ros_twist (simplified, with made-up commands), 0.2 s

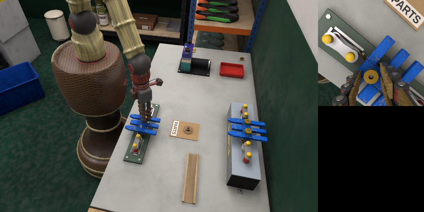R 388 -325 882, 0 0 -100, 62 -79 0, 34. Base. Camera 562 -970 1623, -11 69 -72, 99 16 0

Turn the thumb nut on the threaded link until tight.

twist: {linear: {x: -0.001, y: 0.000, z: 0.002}, angular: {x: -0.02, y: 0.00, z: 1.97}}
gripper: {position: 0.034}
cmd_vel: {linear: {x: 0.000, y: 0.000}, angular: {z: 0.00}}
